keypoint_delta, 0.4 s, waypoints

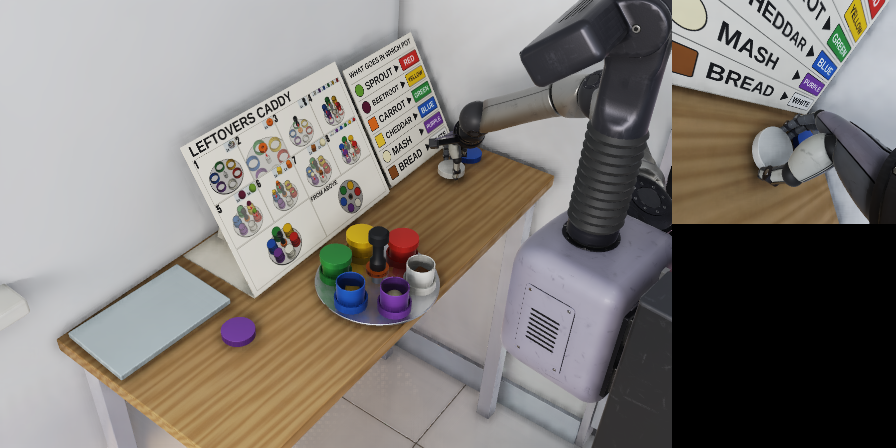R 254 931 1407, 0 100 0, -9 0 100, 51, tips 12 8 105, 20 73 105, 5 72 105, -9 34 52. Base. Camera 950, 0 61 79, 100 0 0

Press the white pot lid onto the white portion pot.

R486439450495500514504500485t503535491i498481497m500482495r500500497 B500500500
